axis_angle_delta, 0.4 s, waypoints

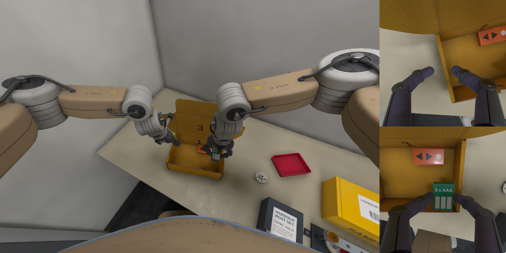R 363 -109 128, 10 -3 -99, -22 -98 0, 30, tips 0 -23 146, 0 24 146. L 427 89 122, 30 -12 -95, -38 -92 0, 29, tips 0 23 146, 0 -23 146. Base. Head 0 52. Camera 93 0 660, 62 0 -79, 0 -100 0

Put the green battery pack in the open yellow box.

right position: 0.5 3.5 -7.6; rotation: 0.29 -0.23 0.93 1.5; gripper: 1.5; thumb: 0.0 1.6 -0.6; index: 0.0 -2.4 -0.9
left position: 0.0 0.1 0.0; gripper: 3.0; thumb: 0.0 0.0 0.0; index: 0.0 0.0 0.0
base: 0.0 0.0 0.0
